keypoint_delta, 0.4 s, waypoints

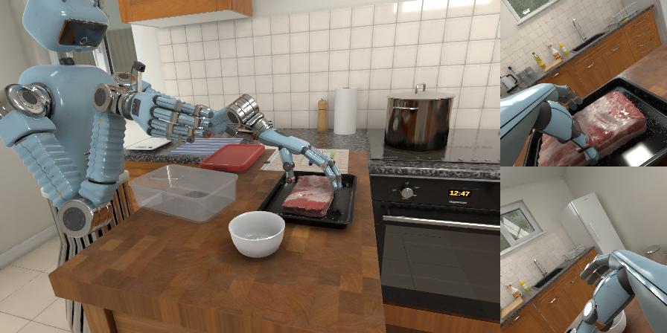R -110 100 623, 91 32 25, 29 -7 -96, 108, tips 16 23 126, 25 155 127, 7 155 127, -11 156 122, -28 156 103. L 104 299 693, -3 99 -15, -91 3 41, 103, tips 16 -59 127, 26 -176 117, 6 -181 122, -14 -177 115, -33 -165 94. Camera 339, -2 33 94, 100 6 0

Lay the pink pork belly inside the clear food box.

R500500500500500500500500501 L499523499502500502503499503t500500500i500500500r500501501l500499500
